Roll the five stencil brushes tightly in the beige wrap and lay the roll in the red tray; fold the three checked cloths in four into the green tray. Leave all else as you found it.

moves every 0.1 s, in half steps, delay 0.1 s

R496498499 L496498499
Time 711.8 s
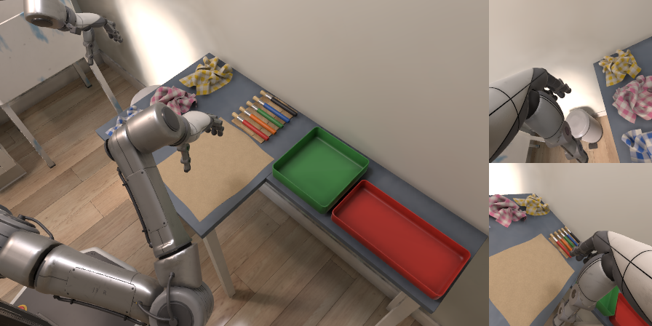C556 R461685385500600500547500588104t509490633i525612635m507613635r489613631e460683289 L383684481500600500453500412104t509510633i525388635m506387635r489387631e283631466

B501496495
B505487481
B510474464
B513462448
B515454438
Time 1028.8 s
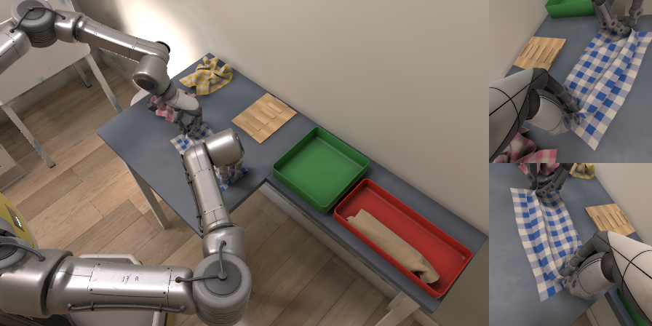C556 R473735395488597478517524596000t518545633i524560635m506558633r489556632e479669294 L439734439478597489404476487000t518455633i526440635m506440635r489446631e349649469

R495500496504500500500t502520491e500496494 L494502498501500496500t502479491
R494504493507500498500t502520491e499504487 L491504497501500492500t502479491
R495508492511502498500t502520491e497512480 L489506496502500488500t502479491
R493510491511502498500t502520491 L489508496502500488500t502479491
R494506493511500498500t502520491 L491508495502500490500t502479491
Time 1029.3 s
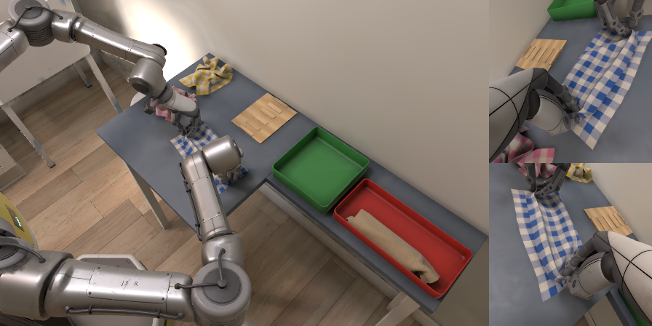C556 R472736394489598485518517597000t518545633i524560635m506558633r489556632e479670289 L438736439484598490402483487000t518455633i526440635m506440635r489446631e346649471

R495502496t502520491 L493504497t502479491
Rt502520491 Lt502479491
Rt502520491 Lt502479490
Rt502520491 L498498499501500498500t502479490
Rt502520491 Lt502479491
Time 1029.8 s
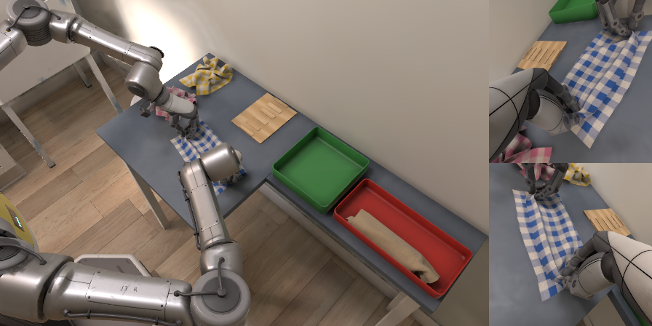C556 R471737394490599488518514597000t518545633i524560635m506558633r489556632e478671287 L438737439487599490402486486000t518455633i526440635m506440635r489446631e345649471

Rt502520491 Lt502479491
Rt502520491 Lt502479491
Rt501516493i499487495m500498499 Lt502481492i496513495m500508497
R498498499t501513495i499489496m500499499 L496500499t501490496i497508497m500504498r500497500
Rt501511496i499490497m500499500 Lt499502500i499501499m500499499r500493500
R497498497t500504499i499495498m501501501r500503500 Lt499506501i500499500m500497500r500492500
Rt499495501i500502499m501504501r500508500 L494498500t499508501i500497500m500496500r500493500
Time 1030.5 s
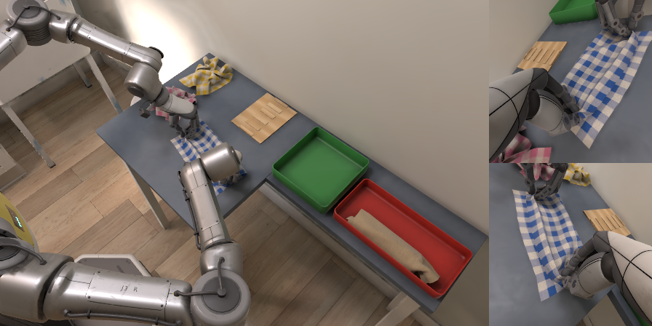C556 R471737393490599488518514597000t518545633i525560636m506559634r489556632e478671287 L437737439487599491402486486002t517458633i525440635m506439635r489440631e345649471

R497498497t499492501i500505500m500506501 Lt499508502i500495501m500495501r500495500
R497498497m500504501r500506500 L494498498t499505500m500496500r500496500
R497498497t499492501i500506501m500505501r500506500 L494498498t499503500i500496500m500496500r500496500
R497498497t499496500i500503500m500503500r500504500
R497498497t499495500i500505500m500505500r500506500 Lt499503500i500496500m500496500r500496500
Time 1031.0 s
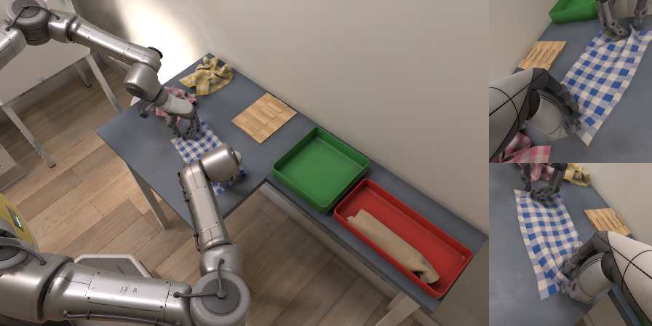C556 R471737393490599488518514597015t516535634i525566636m507566635r489567631e478671286 L437737438487599491402486487016t516465634i525433635m506433635r489433631e345649471

R497498497t500498500i500502500m500502500r500502500 L496498499
R497498497t499496500i500505500m500504500r500504500 L494498498t499505500i500495500m500496500r500495500
R497494497i500503500 L494496500t500503500i500498500m500498500r500498500
R497486497t499495500i500505500m500505500r500505500 L494490500t499504500i500496500m500496500r500496500
R497478497t500498500i500502500m500502500r500502500 L496482499i500498500m500498500r500498500
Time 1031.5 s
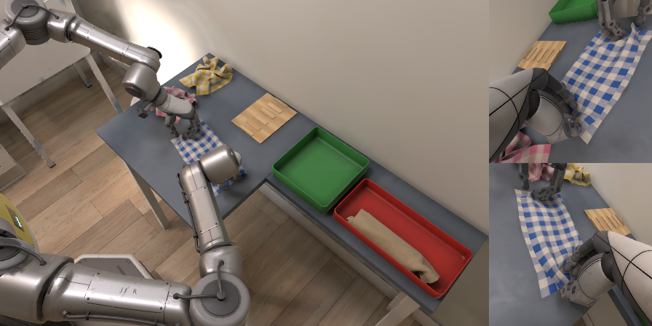C556 R471736392490599488518514597026t515530634i525572635m506572635r489572631e478670285 L436736438487599491402486486026t515470634i525428635m507428635r489428631e344648472

R498472499t499496500i500504500m500504500r500504500 L496474499t499503500i500497500m500497500r500497500
R496466505502496501500i500502500m500502500 L496470500500498500500m500498500r500498500
R491464512504490500500t499496500i500503500m500504500r500504500 L490466503501496498500t500502500i500498500m500498500r500498500
R487466519506482500500i500502500m500502500r500502500 L478462507501494496500
R481466527508474501500i500502500m500502500r500502500 L466456511501490492500m500499500
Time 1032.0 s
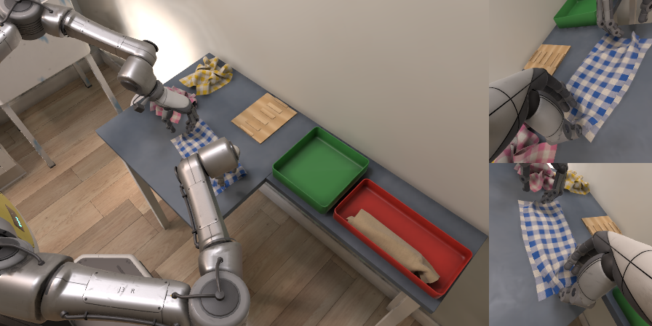C556 R470728394490599490511511599035t514525634i525576635m507577635r489577632e479667286 L434729439489599491402487484033t515474634i525425635m507425635r489424631e341643473

R479464533508470501500t500498500i500502500 L456452514502488490500
R479462535509468499500t500499500m500501500 L453452517502486490500
R479462533511468500500t500499500m500501500r500501500 L453452517503486491500e448460508
R479466533510468502500 L454452515503486491500
R481470527508472501500 L460460511503490493500
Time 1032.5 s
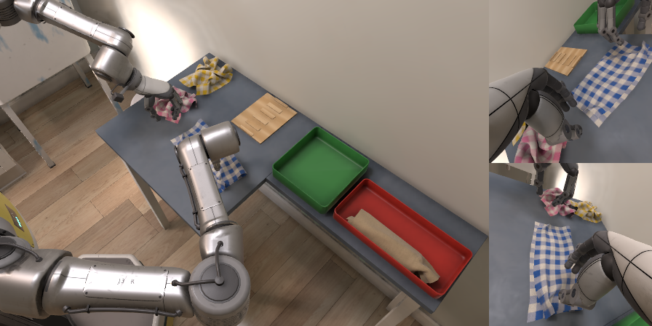C556 R465720403492600496483503599038t514524634i525578635m507578635r489579632e480663292 L424717443500600492404497472033t515474634i525425635m507424635r489424631e327633476

R486476520506480500500 L469470510501492496500
R491484512504488500500 L481482506501494498500
R496494505 L491490501
hold
hold
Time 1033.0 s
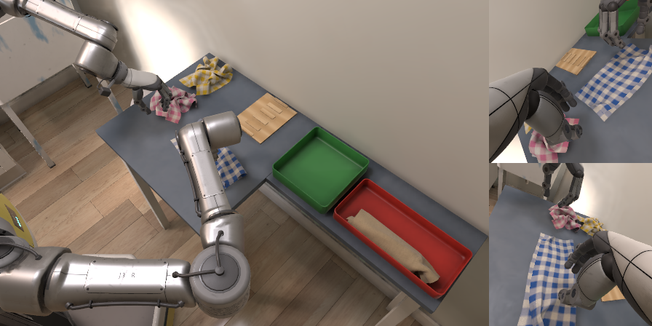C556 R464716406492600498473500596038t514524634i525578635m507578635r489579632e480663295 L419713445502600493405500468033t515474634i525425635m507424635r489424631e321630476

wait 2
R494504504500496500500t500499500i500501500m500501500
R490512509502490501500r500501500
R485522518502480501500
R482530525502474501500t500499500
R477534532504472501500
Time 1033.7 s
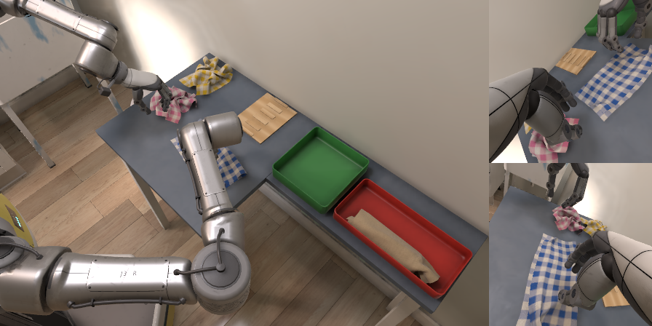C556 R462720409492600498464499593040t514523634i525579636m507579635r489580632e480666301 L419712445502600493405500468033t515474634i525425635m507424635r489424631e321630476

R477536532504470501500
R478536530504470501500e491526559
R479534528502472501500
R483530523502480501500
R488528515502486501500
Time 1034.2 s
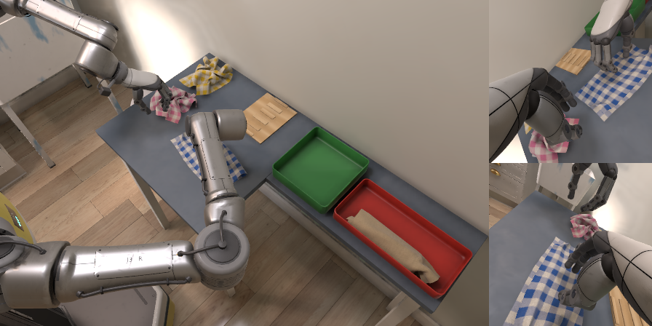C556 R456730418491600498440496580041t514522634i525579636m507579635r489580632e478673313 L419713445502600493405500468033t515474634i525425635m507424635r489424631e321630476

R493524506
R496522500
R498520499
R498518499
R498514499
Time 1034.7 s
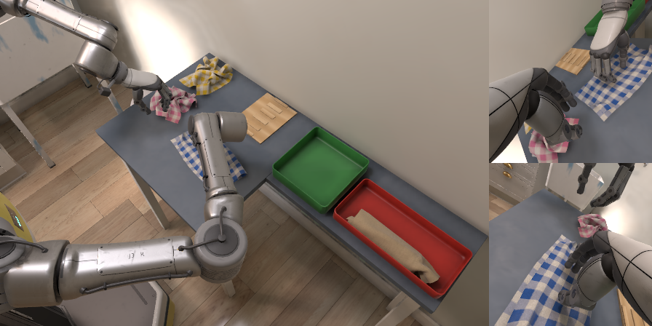C556 R456736419491600499438495578041t514522634i525579636m507579635r489580632e477677315 L419713445502600493405500468033t515474634i525425635m507424635r489424631e321630476

R498510499
hold
hold
hold
hold
hold
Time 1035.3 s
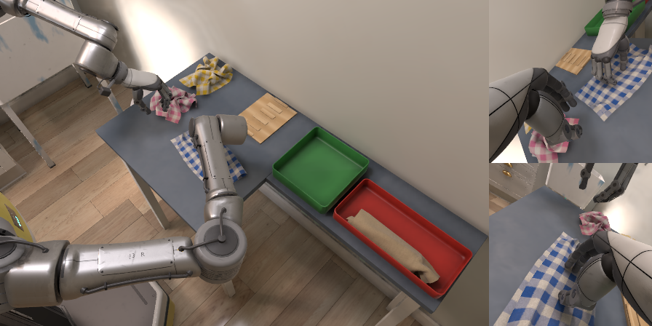C556 R455738419491600499438495578041t514522634i525579636m507579635r489580632e476678315 L419713445502600493405500468033t515474634i525425635m507424635r489424631e321630476

R499496497
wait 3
R499500497
R499504497
R499506497
R498508499
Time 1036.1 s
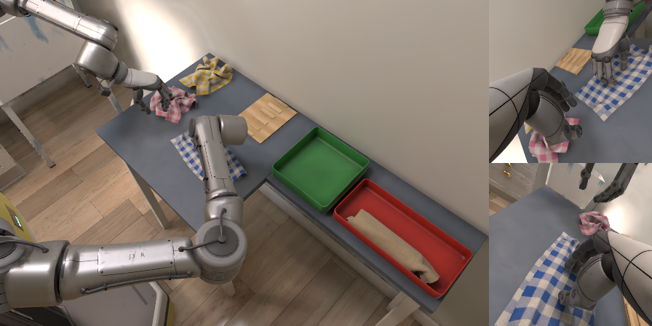C556 R456738419491600499438495578041t514522634i525579636m507579635r489580632e476678314 L419713445502600493405500468033t515474634i525425635m507424635r489424631e321630476

R498508499
R498510499
R500508500
hold
L500500500
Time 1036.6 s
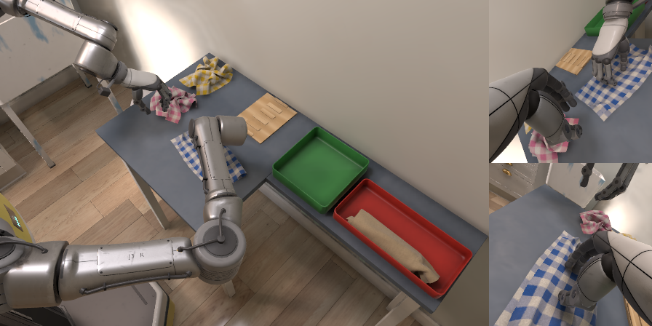C556 R456739419491600498438496578041t514522634i525579636m507579635r489580632e476678315 L419712445502600493405500468033t515474634i525425635m507424635r489424631e321630476

R499506497t500499501
Rm500501500
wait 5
Rt500498501
Rt500501500i500499500r500497500
Rt500506499i500496499m500498499r500494500
Rt501511498i499494499m500496499
Rt501511498i499494499
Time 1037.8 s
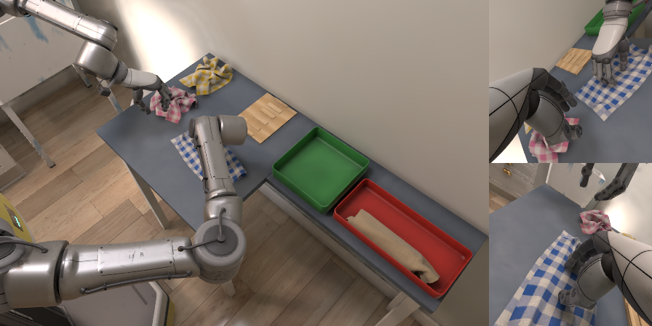C556 R456739419492600498438496578037t514525634i525577635m507579635r489576632e476678315 L419713445502600493405500468033t515474634i525425635m507424635r489424631e321630476

Rt501511498i499494499m500497500r500498500
R496504499t500507499m500497500r500498500
Rt500506499i500496500m500496500r500497500
R497504497t499504500r500497500
R499506497t499500500r500497500
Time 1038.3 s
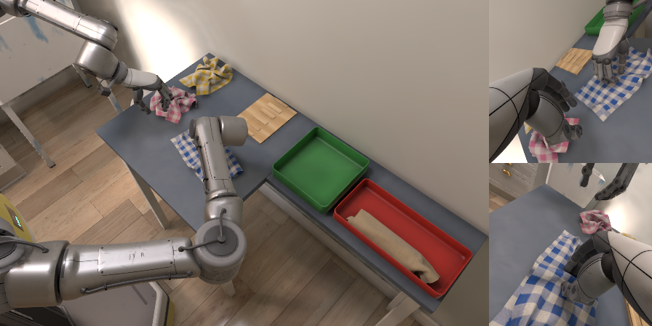C556 R456739419491600499438495578016t517538632i524568634m507573634r489571632e476679315 L419713445502600493405500468033t515474634i525425635m507424635r489424631e321630476

R499508497t499497501m500498501r500497500
Ri501501501r500497500
Rt499495502m500499501
Rt499495502i500502501m500500501r500499500
Rt498493502i500502500r500502500
Ri500502500m500500501r500504500
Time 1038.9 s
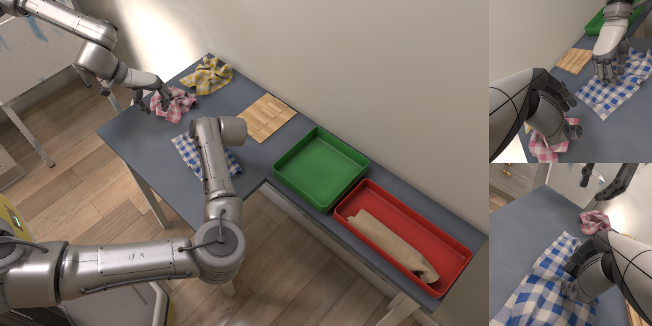C556 R455739419491600499438495578017t517537632i524570635m507572634r489568632e476679315 L419713445502600493405500468033t515474634i525425635m507424635r489424631e321630476

Rt499492502r500504500
R500508496t499494502i500499500m500498501r500501500
Rt499498501m500500501r500496500
Rt500504499i500495499m500499500
R501508496t500508498i500494498m500498499r500496500
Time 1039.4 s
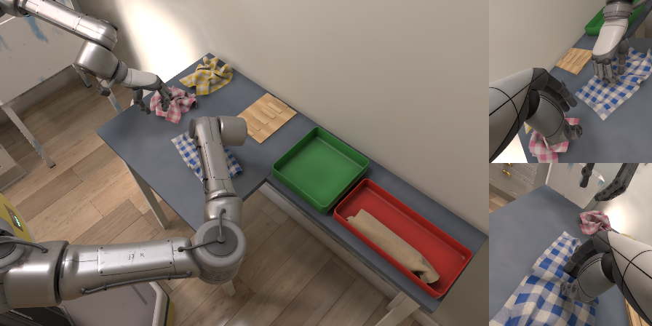C556 R455739419491600499438495578017t516537633i525569635m507571635r489568632e476679315 L419713445502600493405500468033t515474634i525425635m507424635r489424631e321630476

R500506496t500509498i499494498m500497499
R499506497t500507498
Rt499504499i500498500r500499500
R499506497t499503499i500498500m500499501r500499500
Rt499503500
Rt499503500i500497500m500498501r500499500
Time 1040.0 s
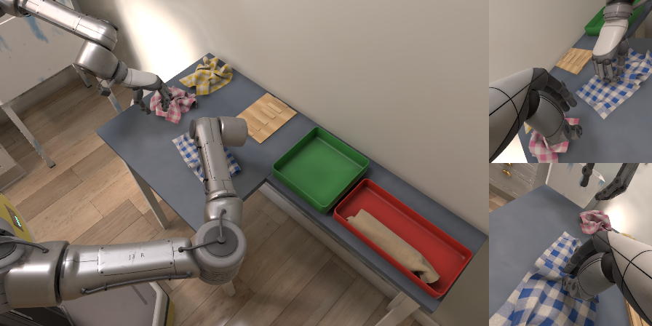C556 R456740419491600499438495578004t518545632i524563634m507567633r489565631e476679315 L419712445502600493405500468033t515474634i525425635m507424635r489424631e321630476

R500508496t499503499r500498500
Rt499503499
Rt499504499i500496499m500498501r500498500
Rt499504499
R499510497t500505498m500498500
Rt500506498i499496499m500497500r500499500
R500508496t500506498r500499500
Rt500506498
Rt500506498r500499500
Rt500506498
Rt500506498
Rt500506498
Rt500506498i499495498
Rt500506498
Rt500506498
Rt500506498
Rt500506498
Rt500506498
Rt500506498
Rt500506498
Rt500506498
R499500497500500500500t501513495i499492497m499496499
R499500497498500499500t501516493i499490496m499495499
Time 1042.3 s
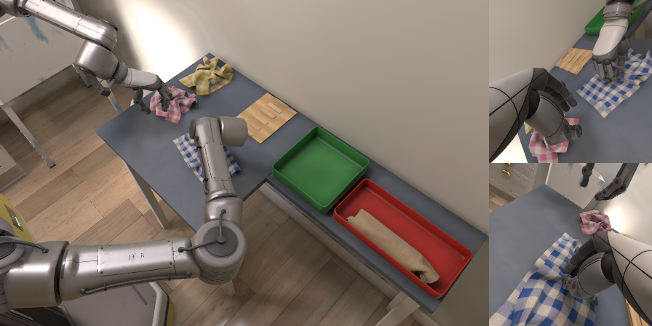C556 R456740419491600499438495578002t518545632i524562634m507565634r489561631e476679315 L419713445502600493405500468033t515474634i525425635m507424635r489424631e321630476

R500498496t501517493i499489496
R500492496t501516493m500496499
R500484496t501517493m500496499r500499500
R499478497t501517493i498488496m500495499
R499474497498498499500t501517493
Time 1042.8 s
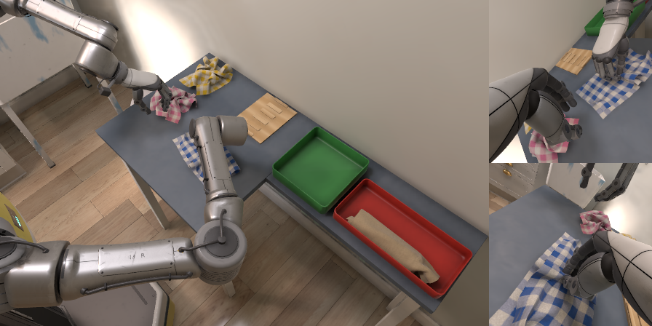C556 R456738418491600499438496578000t518546632i524562634m506563634r489561631e476677314 L419713445502600493405500468033t515474634i525425635m507424635r489424631e321630476

R498470499t501517492m500495498r500499500
R498466499t501518492i499487495m500495498r500498500
R498462499t501518492
R498460499t501518492
R498460499t501519492
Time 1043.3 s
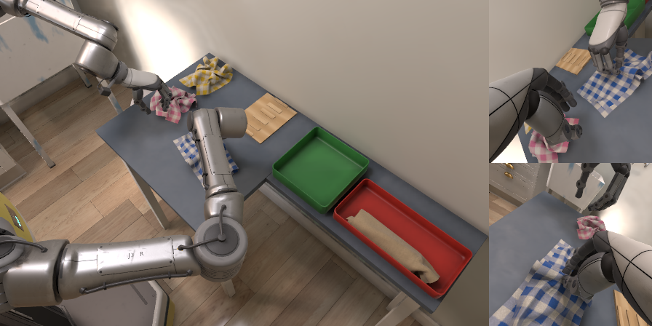C556 R456729418491600498437496578000t518546632i525561635m506562634r489558631e477673314 L419713445502600493405500468033t515474634i525425635m507424635r489424631e321630476

R499466497t502519492
R499476497t502519492
R499486497t502519492m500494498
Rt502519492
R498496499t502519492i498486495
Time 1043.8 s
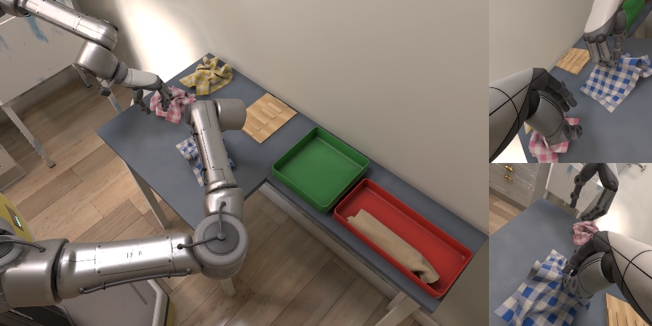C556 R456723418491600498437496578000t518546632i525562635m507562635r489558631e478670314 L419713445502600493405500468033t515474634i525425635m507424635r489424631e321630476

Rt502519492r500499500
Rt502519492
Rt502520491m499493497
Rt502520491r500499500
Rt502520491
Rt502520491
R501494498t502520491
R501486498500502500500t502520491
R501474498500504500500t502520491
R501464496500506500500t502520491e503480497
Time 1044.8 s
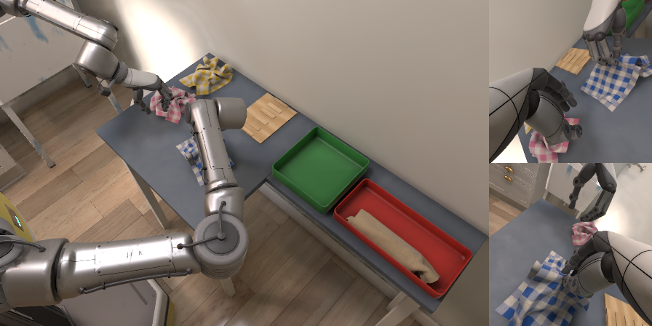C556 R456721418491600498438496579000t518546633i525561635m506562635r489557631e478669314 L419713445502600493405500468033t515474634i525425635m507424635r489424631e321630476

R501458496500506500500t502520491e504474495
R503454497500506500500t502520491
R503452497500506500500t502520491
R504452495500508500500t502520491
R509458488500512500500t502520491
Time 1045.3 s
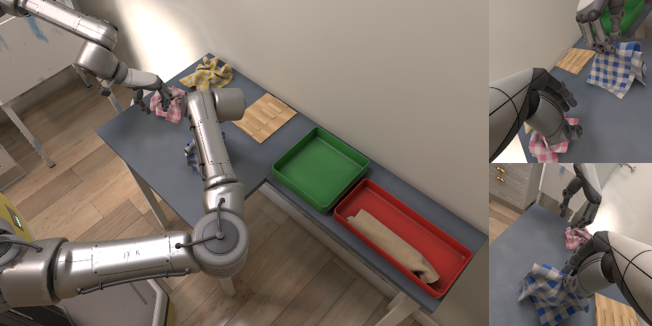C556 R457711418491600498442496582000t518546633i525561635m506562635r489557631e479662312 L419713445502600493405500468033t515474634i525425635m507424635r489424631e321630476

R515468482500518500500t502520491
R525478473500524500500t502520491
R530486466500530500500t502520491
R534492461500534500500t502520491
R534494461500534500500t502520491
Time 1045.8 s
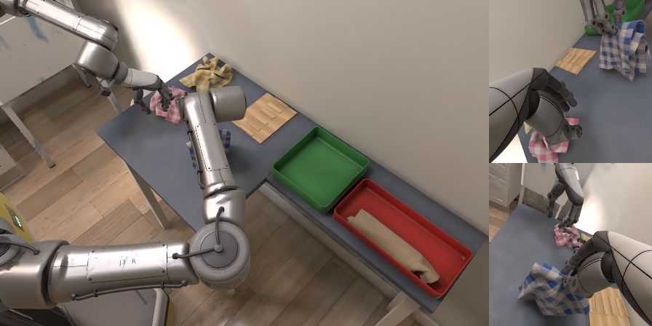C556 R463704412491600500460496592000t518546633i526561635m506562635r489557631e480658300 L419713445502600493405500468033t515474634i525425635m507424635r489424631e321630476

R536494460500534500500t502520491e500484449
R536494460500536500500t502520491e499482446
R536494460500536500500t502520491
R534492461500536500500t502520491
R534494461500536500500t502520491
